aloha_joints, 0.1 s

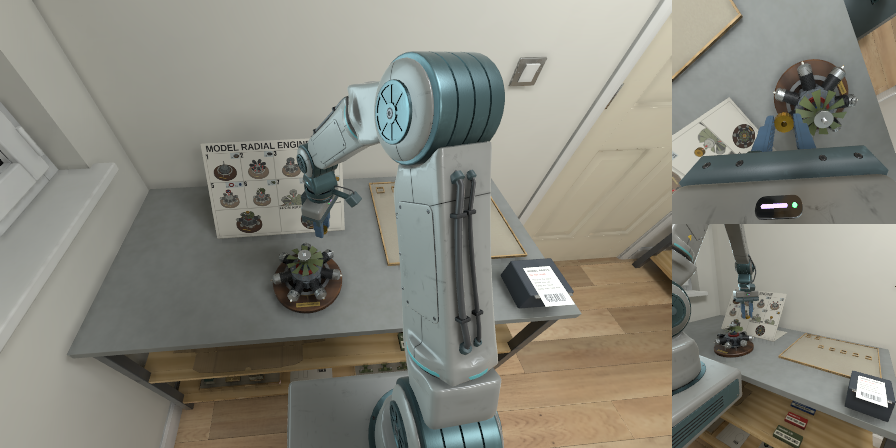R joints -4 28 16 109 -12 44 145, 521 134 176, 1 -1 -100, -88 48 -1, 26. Torso joints 517. Base. Head -5 48. Camera 2 144 767, 67 -6 -74, -9 -100 0
[-0.062, 0.497, 0.285, 1.898, -0.213, 0.767, 2.535, 0.24, 0.517, 0.000, 0.000, 0.000, -0.086, 0.837]

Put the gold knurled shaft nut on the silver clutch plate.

[-0.143, 0.459, 0.282, 1.968, -0.187, 0.737, 2.656, 0.15, 0.517, 0.000, 0.000, 0.000, -0.085, 0.837]
